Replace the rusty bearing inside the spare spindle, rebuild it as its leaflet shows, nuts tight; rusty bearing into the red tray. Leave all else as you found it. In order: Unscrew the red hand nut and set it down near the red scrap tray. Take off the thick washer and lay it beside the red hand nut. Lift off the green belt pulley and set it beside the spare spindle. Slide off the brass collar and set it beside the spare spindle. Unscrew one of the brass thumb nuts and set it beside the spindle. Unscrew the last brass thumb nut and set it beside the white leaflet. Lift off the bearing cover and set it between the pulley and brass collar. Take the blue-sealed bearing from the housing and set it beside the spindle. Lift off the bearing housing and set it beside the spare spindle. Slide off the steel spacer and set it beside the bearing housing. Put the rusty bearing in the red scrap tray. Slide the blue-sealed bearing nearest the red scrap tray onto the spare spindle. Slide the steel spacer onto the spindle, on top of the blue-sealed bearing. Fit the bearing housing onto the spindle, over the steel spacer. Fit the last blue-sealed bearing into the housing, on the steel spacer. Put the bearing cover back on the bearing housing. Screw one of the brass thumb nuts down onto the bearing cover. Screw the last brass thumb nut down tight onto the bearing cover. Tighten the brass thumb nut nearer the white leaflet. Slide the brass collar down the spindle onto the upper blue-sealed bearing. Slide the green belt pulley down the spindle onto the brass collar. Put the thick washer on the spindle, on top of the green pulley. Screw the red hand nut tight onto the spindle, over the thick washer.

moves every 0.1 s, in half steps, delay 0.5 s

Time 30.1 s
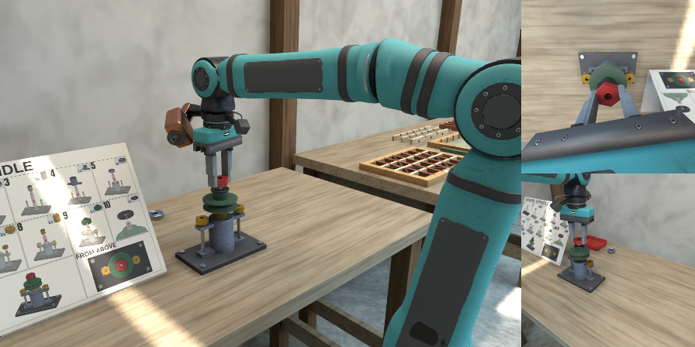C518 R476581475500600500450500413035

R501496498500342500500
R501496499500342500500
R502496499500342500500
R501496497500342500500
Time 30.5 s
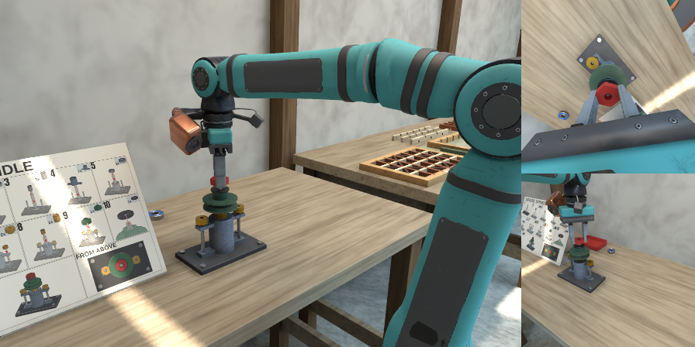C518 R476581475500600500530500405035

R500496498500374500500
R500496498500418500500
hold
hold
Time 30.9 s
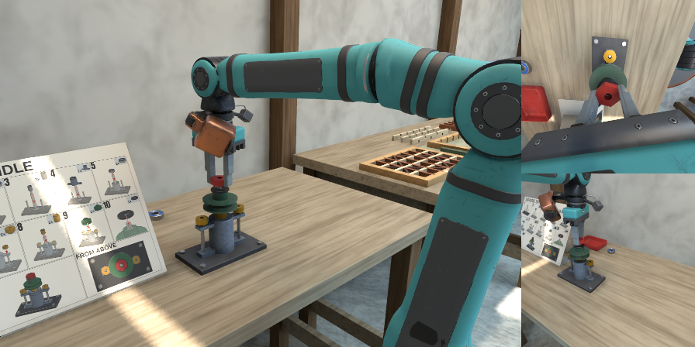C518 R476580475500600500591500458035

hold
hold
R501496498500500500517
hold
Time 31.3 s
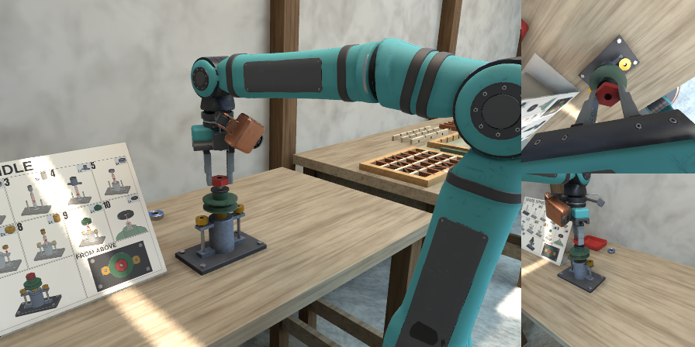C518 R476580475500600500596500527035

hold
hold
R501502498500502500500
R501502498500534500500
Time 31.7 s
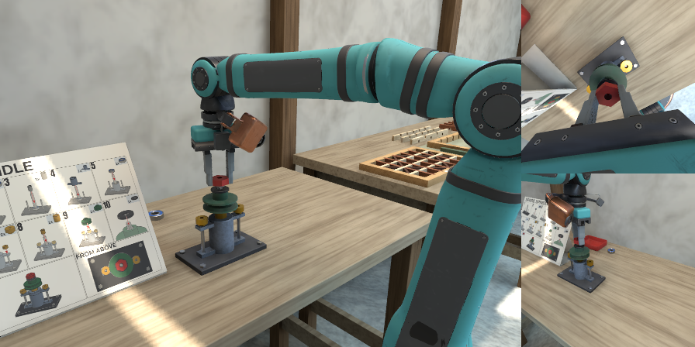C518 R476580475500600500594500533035

R501502498500578500500
R502500501500620500500
R502500500500644500500
R502500500500654500500
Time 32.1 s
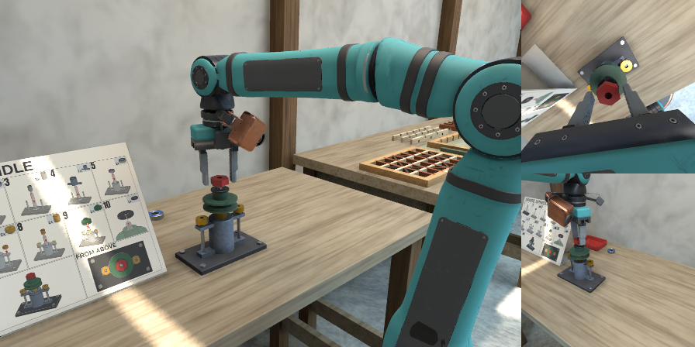C518 R476580475500600500594500533052

R502500498500658500500
R501502497501660502500
R501502497501660502500
R501502499501660501500
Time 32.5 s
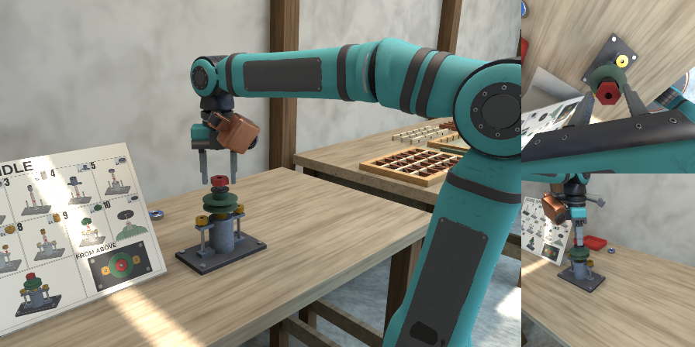C518 R476580475500600500600500495052

R501500498500658500500
R500500500500658500500
R500500500500658500500
R500502500502660500500
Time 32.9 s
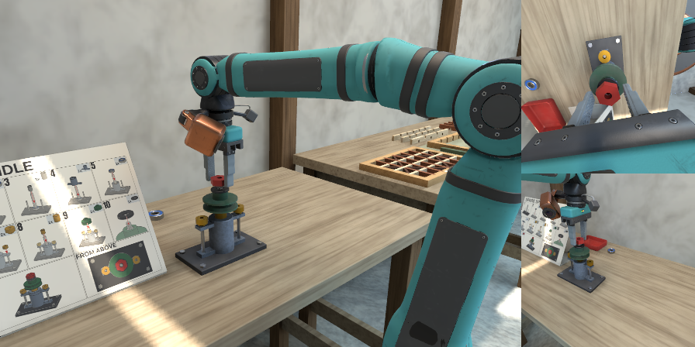C518 R476580475500600500565500424052

R501502498502660500500
R501502497502660499500
R502500499501658502500
R501500498502658501500
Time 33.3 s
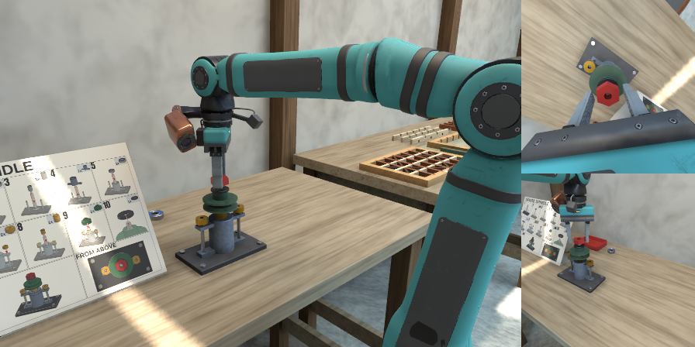C518 R476580475500600500487500401052

R503500499502658501500
R501502498500658500500
R500502498500660500500
R500502498500660500500
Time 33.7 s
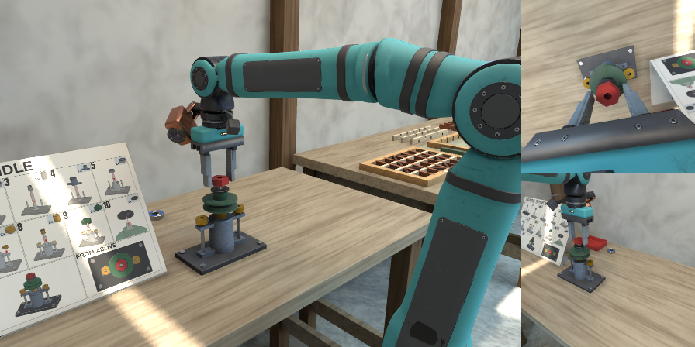C518 R476580475501600500418500443052

R502502499500660500500
R502500499500658500500
R501500499500658500500
R501500498498658499500
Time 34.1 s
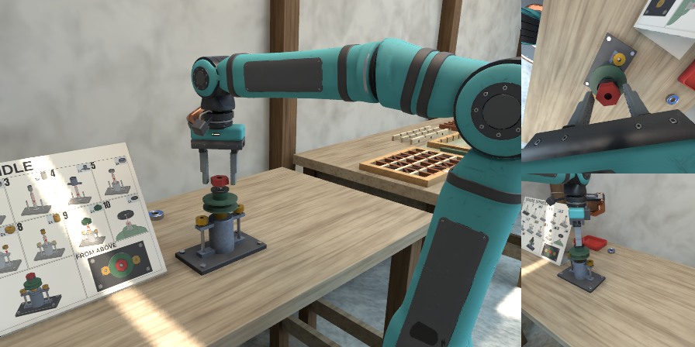C518 R476580475500600500402500522052

R501502498499634497500
R500502500500590498500
R500502500500546498460
R500500500500518500460
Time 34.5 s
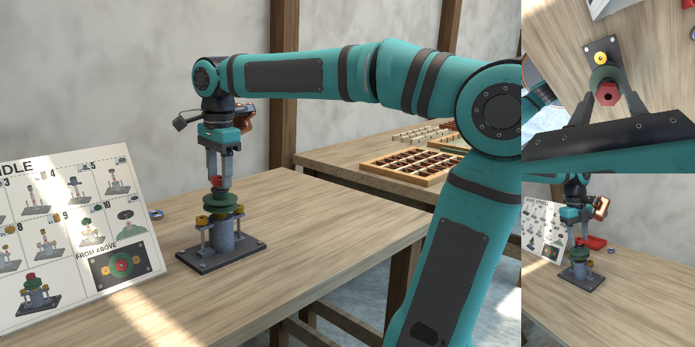C518 R476580475499600500450500587052

R502500498500506500462
hold
R502500498500476500500
R502500498500430500500
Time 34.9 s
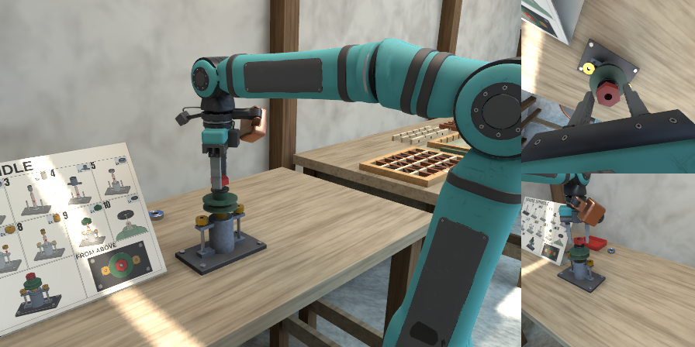C518 R476581475500600500514500599049

R502500498500386500500
R502500498500358500500
R502500498500346500500
R502500499500342500500
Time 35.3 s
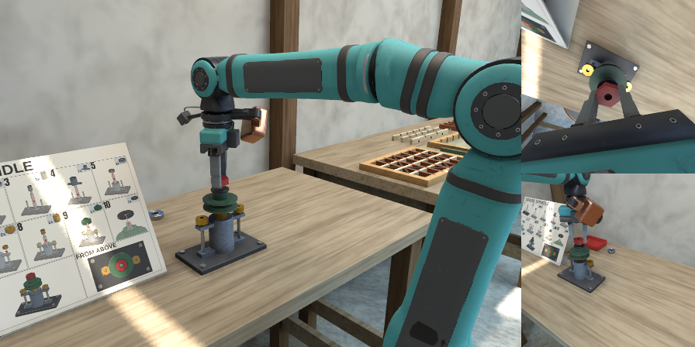C518 R476581475500600500519500598035

R501498498500340500500
R501498498500340500500
R502498499500340500500
R502498499500340500500
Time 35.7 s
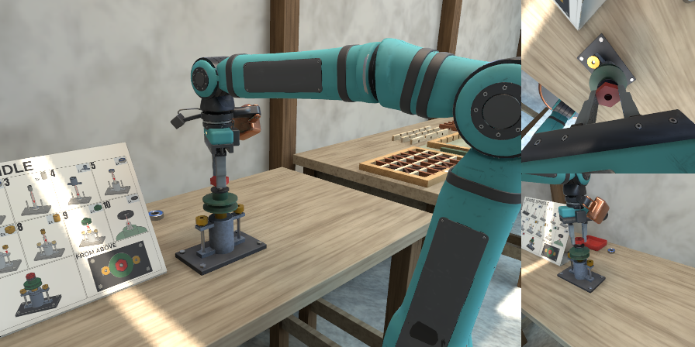C518 R476581475500600500465500594035

R502496499500340500500
R500496500500340500500
R500496500500340500500
R500496500500338500500
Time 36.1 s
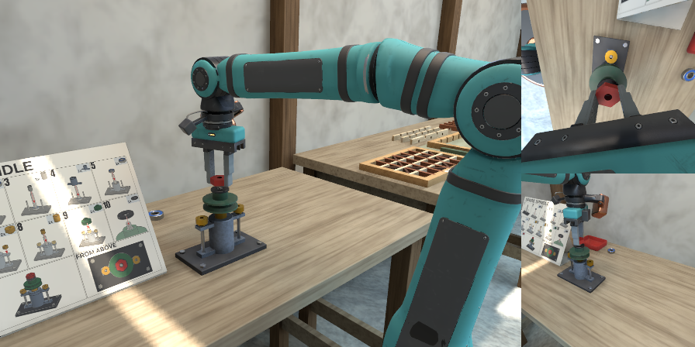C518 R476580475500600500407500537035

R500494500500338500500
R500494500500338500500
R500494500500340500500
R500494500500340500500
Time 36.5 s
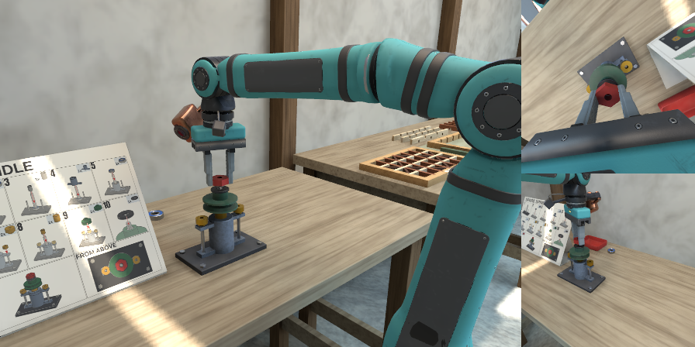C518 R476580475500600500410500456035

R500494498500340500500
R500494498500340500500
R500494498500340500500
R501494498500340500500
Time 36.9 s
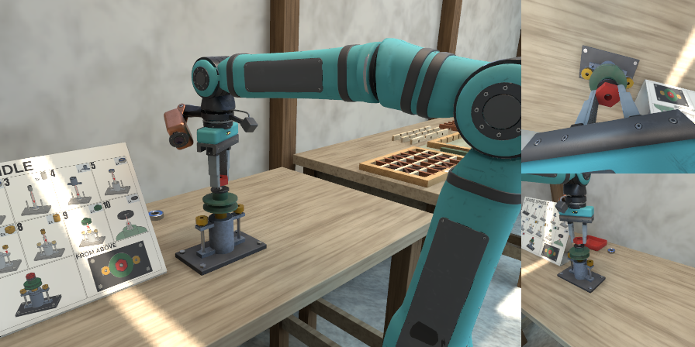C518 R476580475500600500473500404035

R500494497500340500500
R500494497500340500500
R499494498500364500500
R499494498500408500500
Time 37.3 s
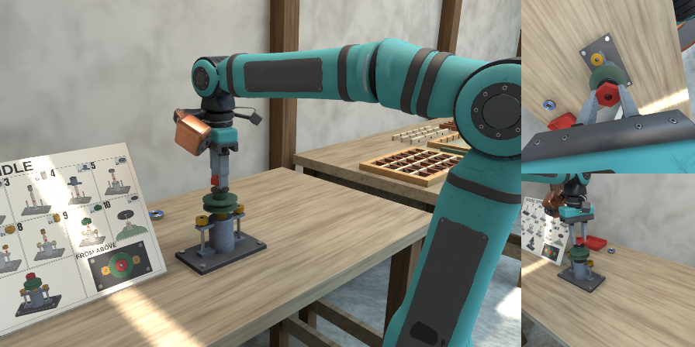C518 R476580475500600500553500415035

hold
hold
hold
hold
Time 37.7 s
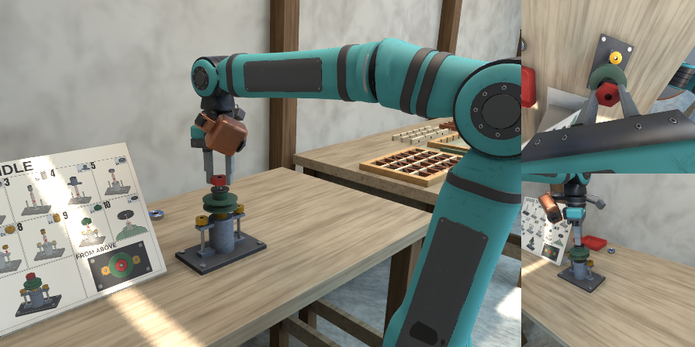C518 R476580475500600500598500483035

hold
R500482500500502500500
R495466505500506500500
R479462522500514500500
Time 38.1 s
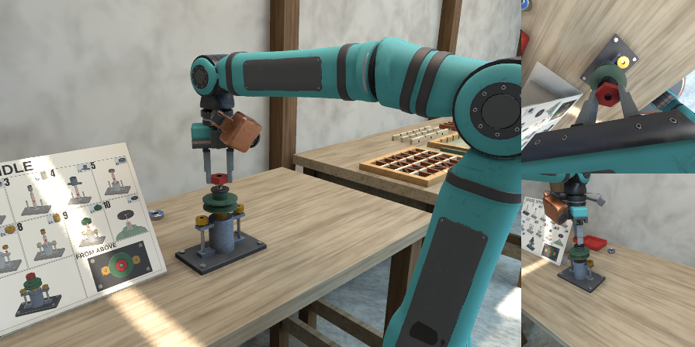C518 R476579475500600500599500512035

R459476543500524500500
R431508569500542500500
R411542590500562500500
R400572602500582502500
R396594606502596502500
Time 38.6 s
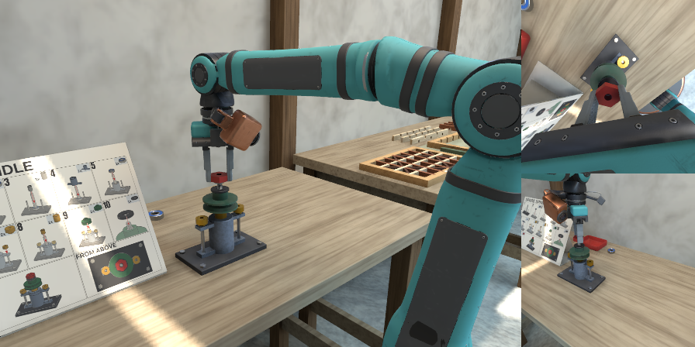C518 R476578475500600500599500512035

R401610602502602502500
R409620594502604501500
R422624580501598502500
R435624568501588502500
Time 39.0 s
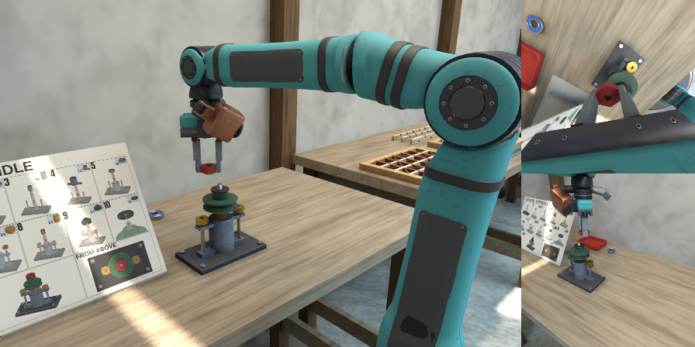C518 R468576483501600500600499494035

R450618553501572502500
R463610539501558501500
R475596526502544501500
R486584515502532501500
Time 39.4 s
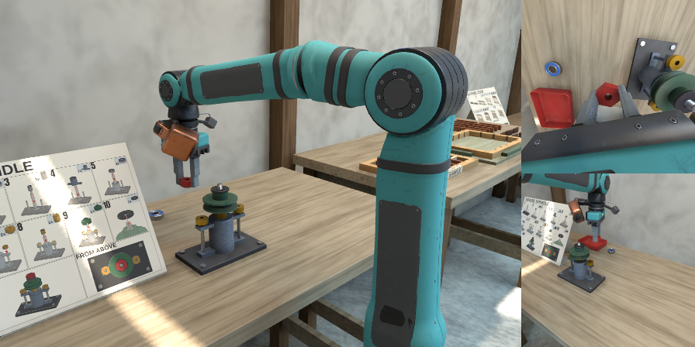C518 R452591499501600500584499446035

R492568507502520501500
R496552503502512501500
R500534500
hold
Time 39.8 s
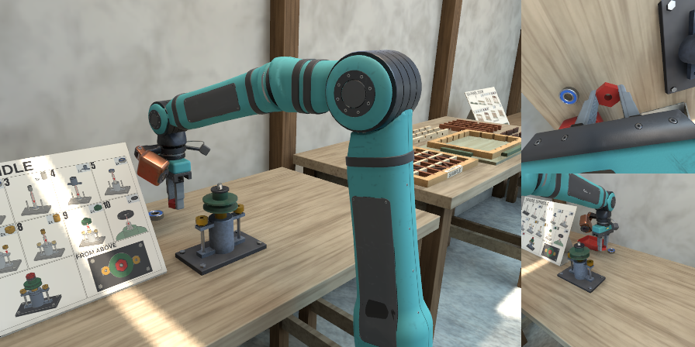C518 R443609508501600500555499416035

hold
hold
R501502498500500500517
hold
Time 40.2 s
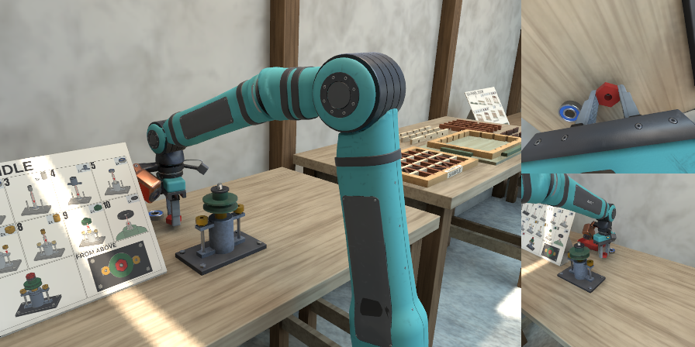C518 R441621510500600500542500409035

hold
hold
hold
hold
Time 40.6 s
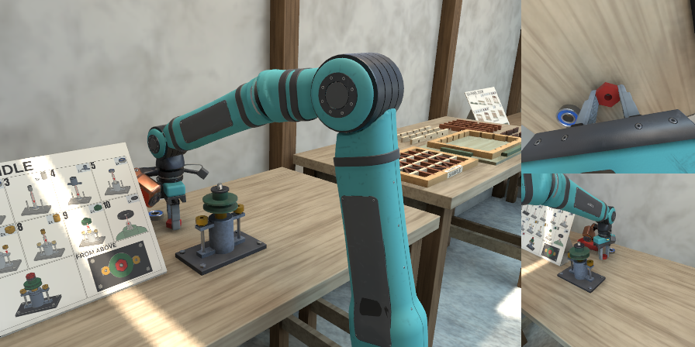C518 R441623510500600500541500409035

hold
R502472501500502500500
R503442497500506500500
R515398487499524502500
R530368472499546502506
R551354450500572500500
R569352429500590500500
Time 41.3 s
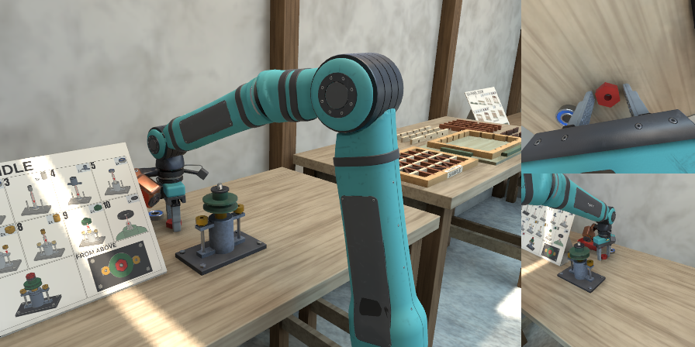C518 R441623510500600500541500409052

R586364412500606500500
R597378401500612500500
R603396397500610500500
R603416396500602500500
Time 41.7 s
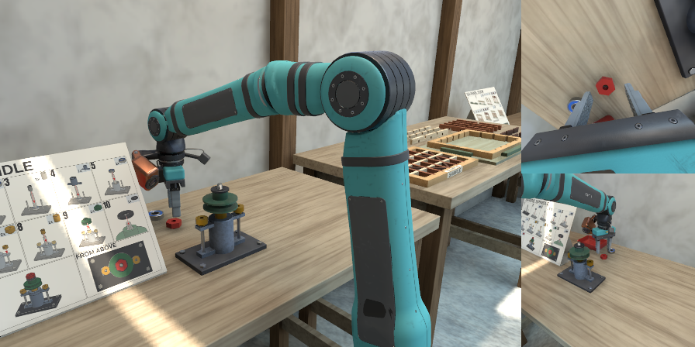C518 R443609508500600500529500404058

R599438401500588500500
R591460408499572498500
R577488424499554498500
R561512438499538498500
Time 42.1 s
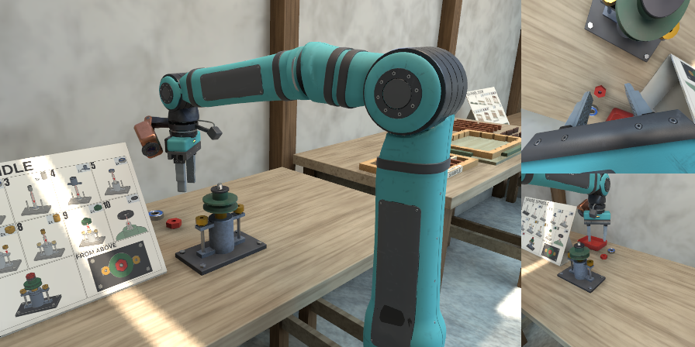C518 R455588496499600500476500403058

R539530460500524500500
R521538476
R510530490
R504520496500502500460
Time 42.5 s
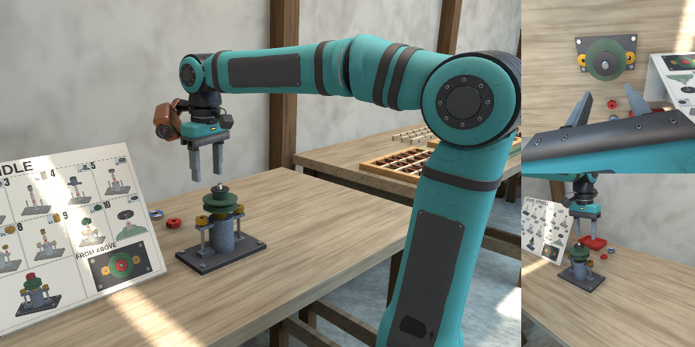C518 R470579481500600500435500424058

R501508499500500500460
R501504499500500500460
R501502499500500500490
R501502499500500500490
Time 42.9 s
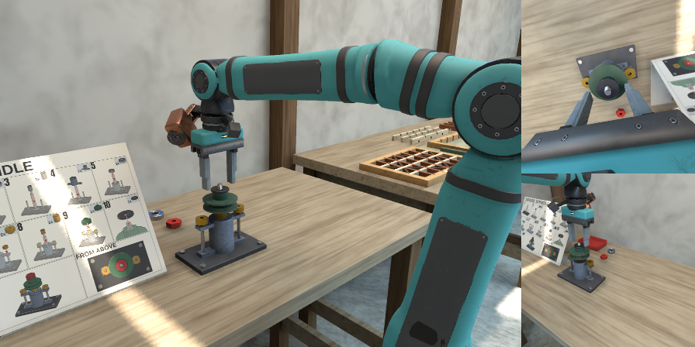C518 R476583475500600501425500433058

R501502499500500500490
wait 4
R501478499
R500456500
R499438504
R494440516
R483460546
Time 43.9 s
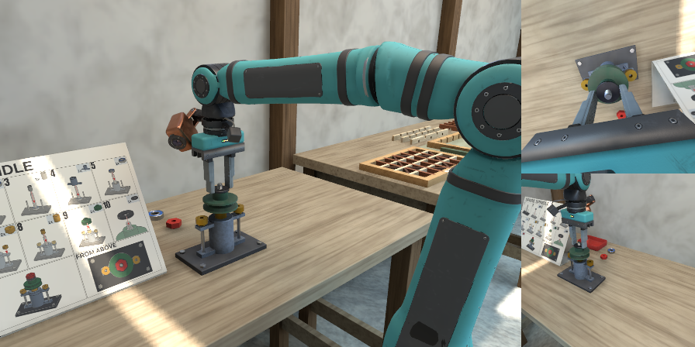C518 R476584475500600501425500434041

R469488580
R456520614
R448548636
R446572642500500500500
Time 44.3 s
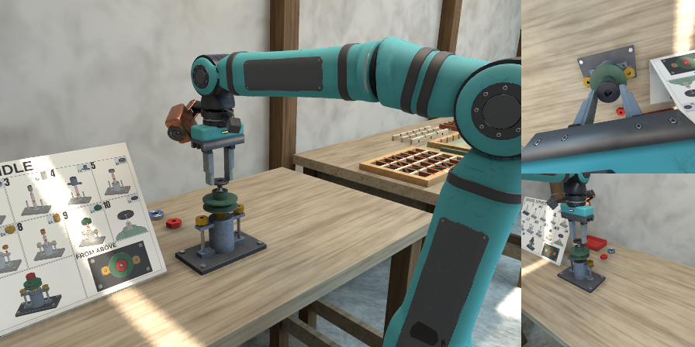C518 R476578475500600501425500434041

R446590639
R450608629
R456620615
R464628596
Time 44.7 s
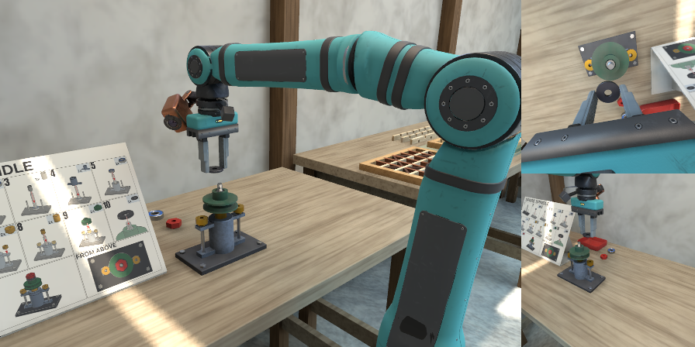C518 R471576487500600500425500434041

R471628576
R480622554
R486612538
R493598523
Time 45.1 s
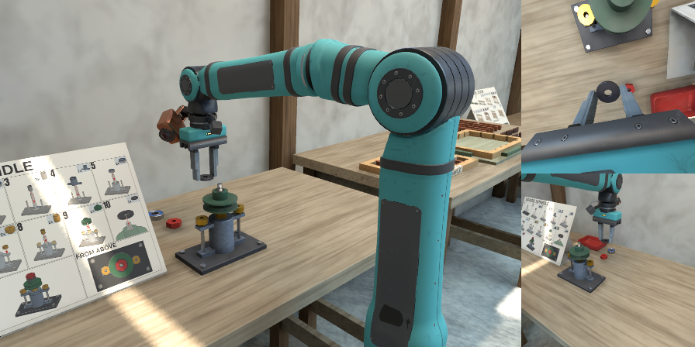C518 R463589508500600499425500434041

R495582514
R499566507
R500552503
R500534500
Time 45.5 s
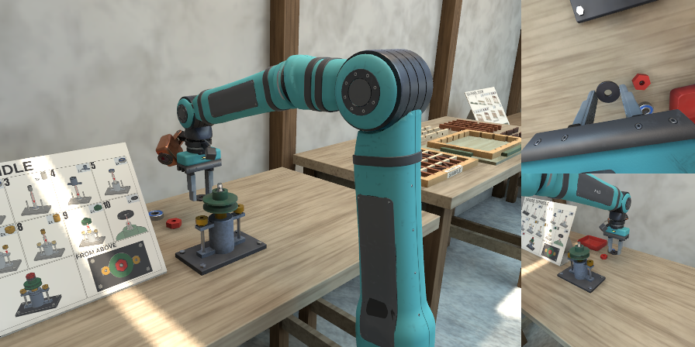C518 R459608519500600500425500434041

hold
hold
hold
R501504499500500500517
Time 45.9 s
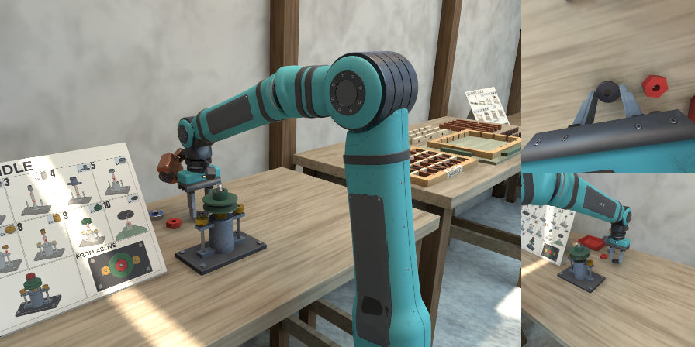C518 R458621522500600500425500434041

hold
hold
hold
hold
hold
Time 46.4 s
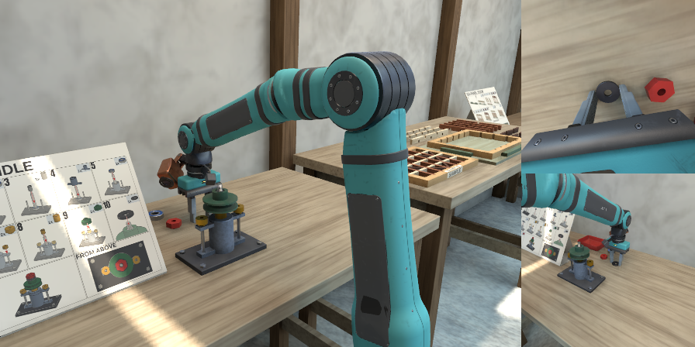C518 R458624522500600500425500434041

R501478496
R502450494
R507410480
R516382464500500500495
R525368439
R532364419
R541372400
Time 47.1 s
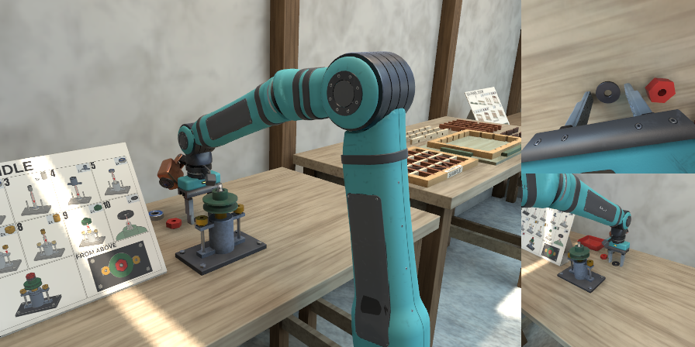C518 R458624522500600500425500434058

R544382387
R549394378
R551408371
R552426372
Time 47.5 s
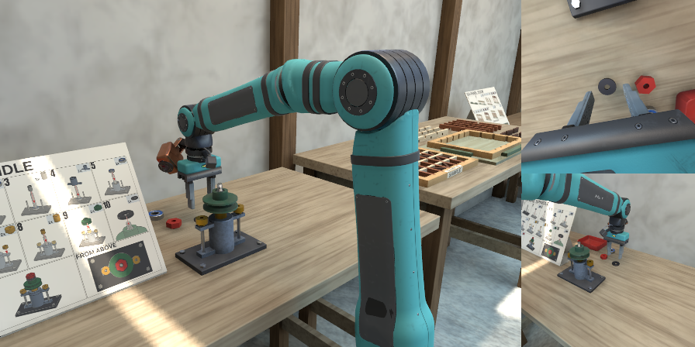C518 R459609518500600500425500434053

R548444377
R545468390
R539490403
R529518429
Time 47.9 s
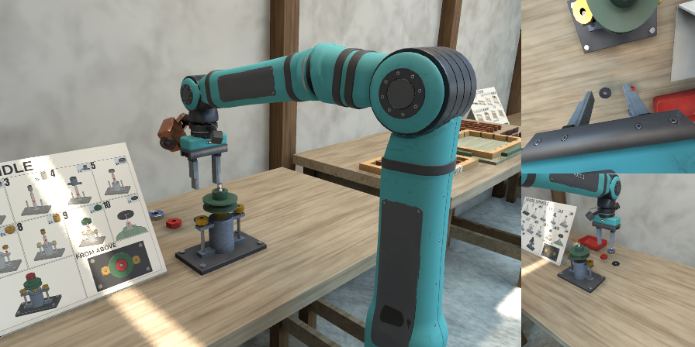C518 R465590502500600500425500434053

R520538454
R510548477
R505544488
R502532494
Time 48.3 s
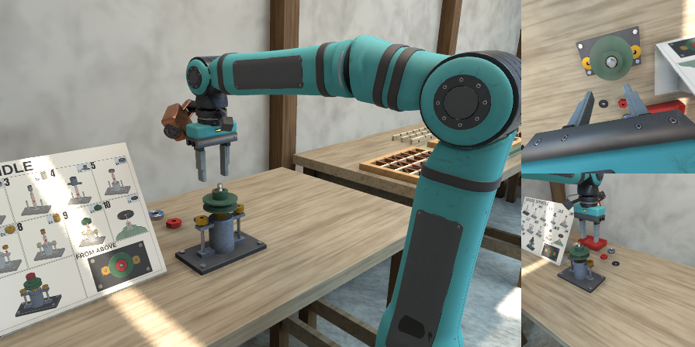C518 R472580484500600501425500434053

R500518497500500500460
R501508498500500500460
R501502498500500500460
R501502498500500500465
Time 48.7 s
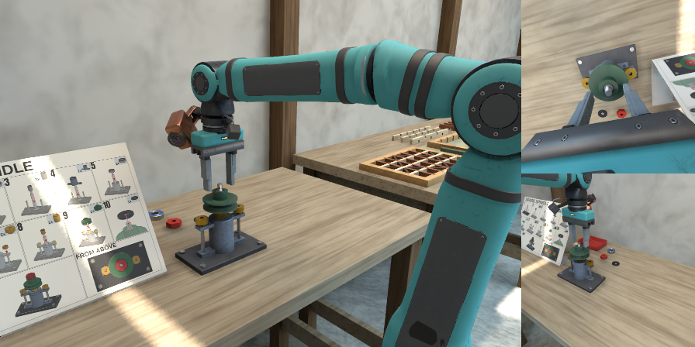C518 R476584475500600500425500434053

hold
hold
R501476498
R501448498
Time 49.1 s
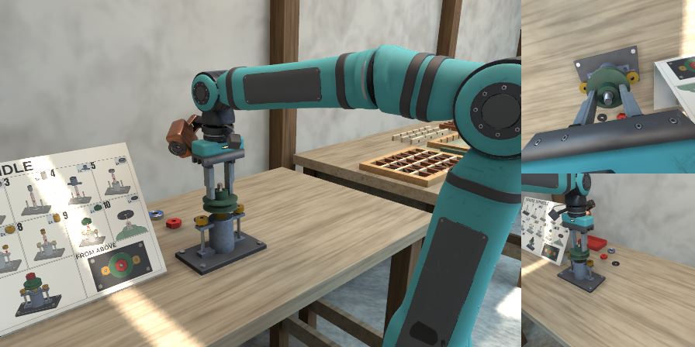C518 R476588475500600500425500434035

R501412498
R501390498
R503384500
R507398501
R529432504
R557470505
